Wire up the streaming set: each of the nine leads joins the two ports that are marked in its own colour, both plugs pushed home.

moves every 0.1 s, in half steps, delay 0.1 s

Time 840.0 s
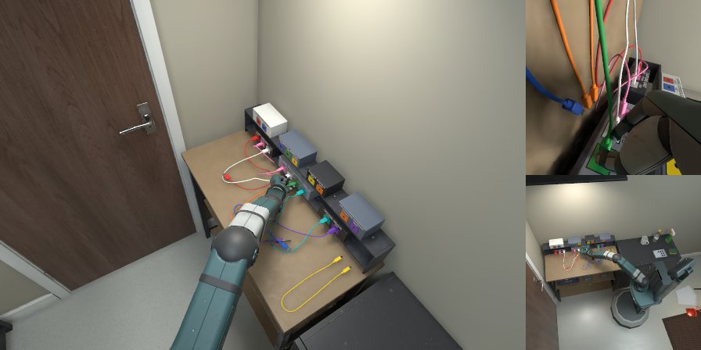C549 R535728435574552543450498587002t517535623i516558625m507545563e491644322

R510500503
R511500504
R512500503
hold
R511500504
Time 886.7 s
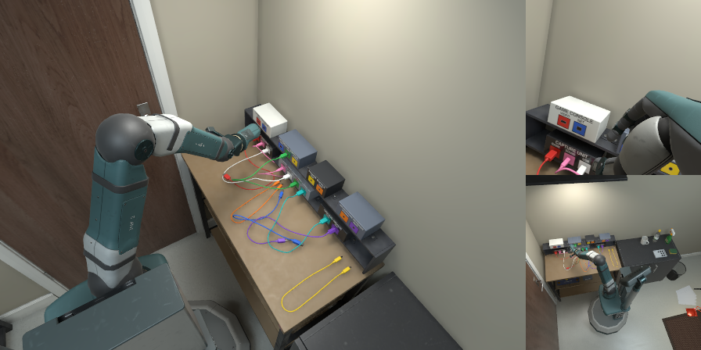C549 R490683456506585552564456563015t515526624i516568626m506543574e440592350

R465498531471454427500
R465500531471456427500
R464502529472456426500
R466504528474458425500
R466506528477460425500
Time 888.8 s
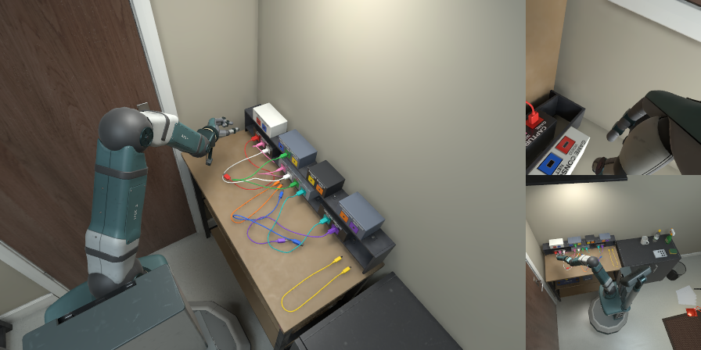C549 R477684468578533553443500582015t515526624i516568626m506543574e437598359

B453500501
B445500501
R499498498 B441500500
B440500500
B441500500
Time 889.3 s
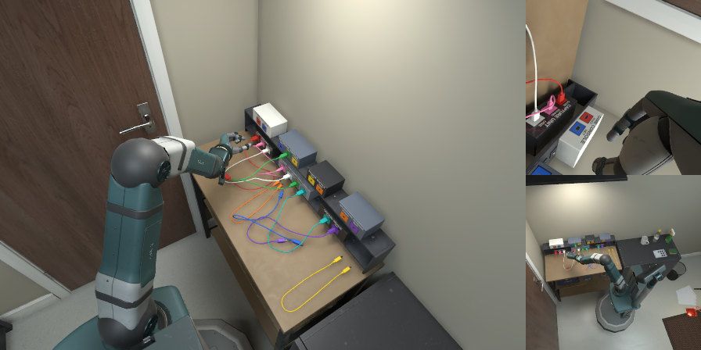C549 R494684440577533554443500582015t515526624i516568626m506543574e452598334

B447500501
B456500501
B468500501
B481500500
hold
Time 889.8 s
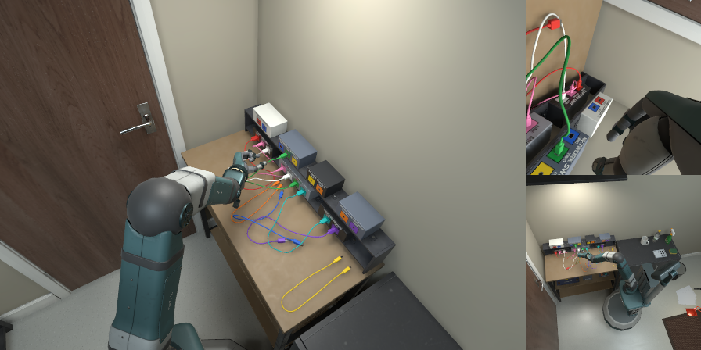C549 R503684425577533554443500582015t515526624i516568626m506543574e463598316

hold
hold
hold
hold
hold
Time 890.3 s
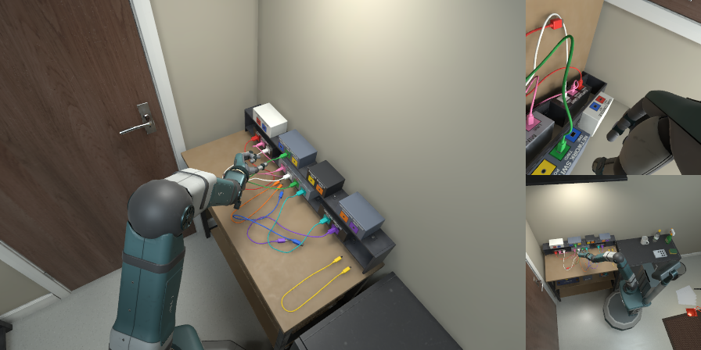C549 R503684425577533554443500582015t515526624i516568626m506543574e463598316

R507510520
R517520537
R524530549498502501500
R526532555
R526534553500502500500
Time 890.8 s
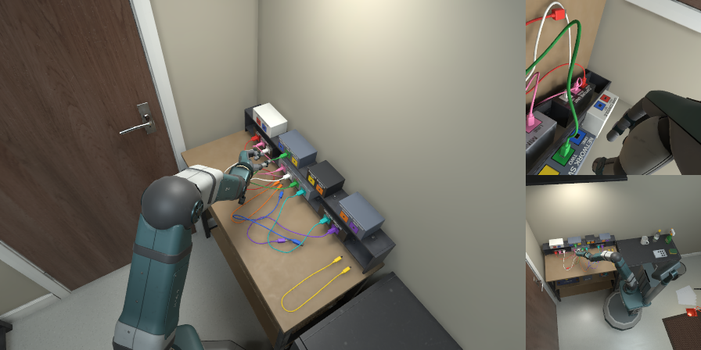C549 R509690436578534553444500583015t515526624i516568626m506543574e466605325

R528534549
R525530541500502500500
R522526531
R518522521500502500500
R516518515
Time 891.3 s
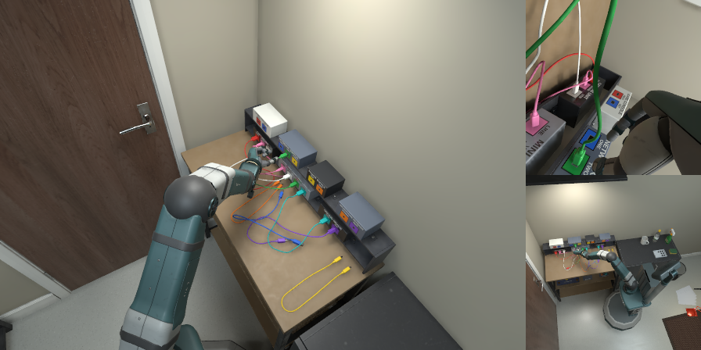C549 R515697445579534551445500584015t515526624i516568626m506543574e470615333

R509510508
hold
hold
hold
hold
R509506506501502502500
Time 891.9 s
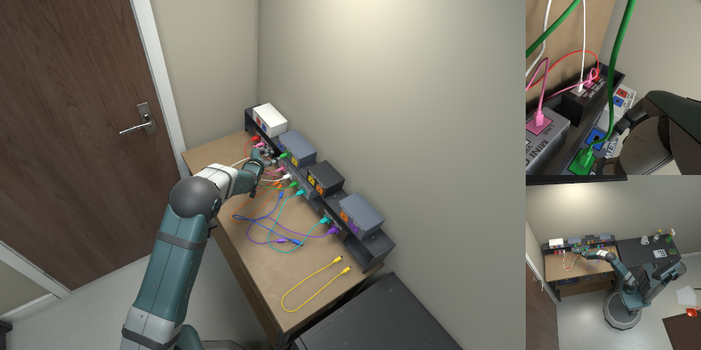C549 R516699446579534551446500584015t515526624i516568626m506543574e471617334

R518512511
R523516515500502500500
R525514514500502500500
R523514511500502500500
R521512512502502499500
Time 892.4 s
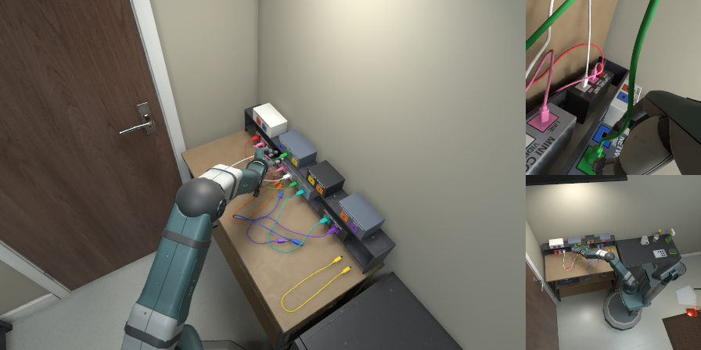C549 R521702449580534549448500585015t515526624i516568626m506543574e474622337

R513510508
hold
hold
Rt500505500i500495500
hold
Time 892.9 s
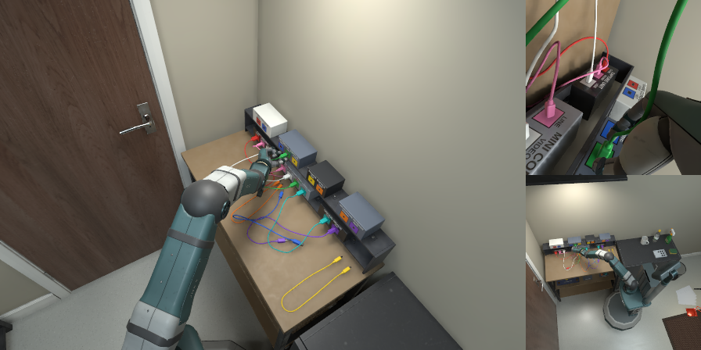C549 R523703450580534549448500586013t515527624i516567626m506543574e475624338

Rt500505500i500495500
Rt500504500i500494500
Rt500504500i500494500
Rt499504500i500494500
Rt500501499i500498499
